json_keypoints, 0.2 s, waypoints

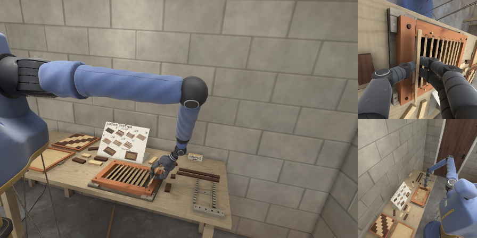R 302 -692 94, 14 57 -81, 29 76 58, 1, tips 0 -13 176, 15 11 178, -15 11 178. Base. Camera -637 -641 790, 94 -18 -29, -16 -98 9
{"arm": {"points": [285.1, -760.1, 191.0, 299.1, -700.3, 87.4, 305.2, -684.1, 99.7], "thumb": [0.0, -12.6, 176.1], "index": [15.2, 11.0, 177.8], "middle": [-15.2, 11.3, 177.8]}, "base": [0.0, 0.0, 0.000]}

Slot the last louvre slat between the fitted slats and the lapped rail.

{"arm": {"points": [285.6, -757.9, 186.8, 301.1, -696.8, 84.2, 306.8, -681.7, 96.0], "thumb": [0.0, 4.3, 168.2], "index": [15.2, -1.7, 172.2], "middle": [-15.2, -1.4, 172.2]}}
